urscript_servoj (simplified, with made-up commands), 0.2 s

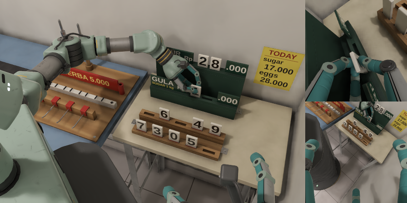R joints 24 131 -4 136 -22 50 -140, 298 -209 414, 32 68 -66, 79 -58 -21, 142, tips 0 -82 147, 71 41 147, -71 41 147. L joints 66 52 -71 78 124 -57 58, 632 246 96, 40 -64 -66, -84 -54 1, 2, tips 0 12 146, 5 -5 146, -5 -5 145. Torso joints 367. Base. Camera 131 -311 836, 33 59 -74, 84 -54 -5
right: servoj([0.4221, 2.2880, -0.0681, 2.3711, -0.3889, 0.8678, -2.4348])
right: rq_move(0)
right: set_thumb([0.000, -0.082, 0.147])
right: set_index([0.071, 0.041, 0.147])
right: set_middle([-0.071, 0.041, 0.147])
left: servoj([1.1439, 0.8999, -1.2335, 1.3660, 2.1682, -0.9868, 1.0194])
left: rq_move(251)
left: set_thumb([0.000, 0.012, 0.146])
left: set_index([0.005, -0.005, 0.146])
left: set_middle([-0.005, -0.005, 0.145])
set_torso([0.367])
set_base([0.000, 0.000, 0.0000])

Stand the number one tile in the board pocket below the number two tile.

right: servoj([0.4202, 2.2882, -0.0670, 2.3705, -0.3887, 0.8672, -2.4348])
left: servoj([1.1387, 0.8972, -1.2316, 1.3591, 2.1696, -0.9861, 1.0114])
left: rq_move(206)
left: set_thumb([0.000, -0.014, 0.130])
left: set_index([-0.023, 0.013, 0.120])
left: set_middle([0.022, 0.013, 0.121])
set_base([0.000, 0.000, -0.0001])
